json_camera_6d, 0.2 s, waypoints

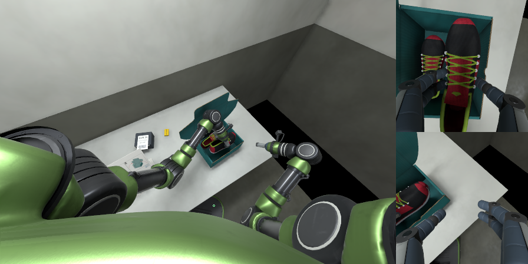R 382 72 751, 6 -3 100, 99 9 -6, 59, tips 0 -39 145, 12 37 147, -12 37 146. L 158 60 853, 21 41 89, 56 70 -45, 48, tips 0 31 144, 12 -34 146, -12 -34 146. Base. Camera 1723, 0 -50 -86
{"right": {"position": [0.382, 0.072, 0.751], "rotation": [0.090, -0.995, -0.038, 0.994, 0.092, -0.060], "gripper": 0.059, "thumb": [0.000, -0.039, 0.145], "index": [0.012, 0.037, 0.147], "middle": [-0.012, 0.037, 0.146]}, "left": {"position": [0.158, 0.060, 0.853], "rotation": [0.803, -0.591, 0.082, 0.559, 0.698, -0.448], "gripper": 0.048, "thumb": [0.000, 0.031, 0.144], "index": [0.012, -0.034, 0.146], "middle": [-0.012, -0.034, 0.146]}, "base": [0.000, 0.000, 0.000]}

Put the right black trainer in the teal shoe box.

{"right": {"position": [0.382, 0.072, 0.751], "rotation": [0.091, -0.995, -0.032, 0.994, 0.093, -0.057], "gripper": 0.059, "thumb": [0.000, -0.039, 0.145], "index": [0.012, 0.038, 0.147], "middle": [-0.012, 0.037, 0.146]}, "left": {"position": [0.158, 0.097, 0.916], "rotation": [0.802, -0.592, 0.080, 0.559, 0.698, -0.448], "gripper": 0.034, "thumb": [0.000, 0.007, 0.137], "index": [0.012, -0.014, 0.142], "middle": [-0.012, -0.013, 0.142]}, "base": [0.000, 0.001, -0.001]}
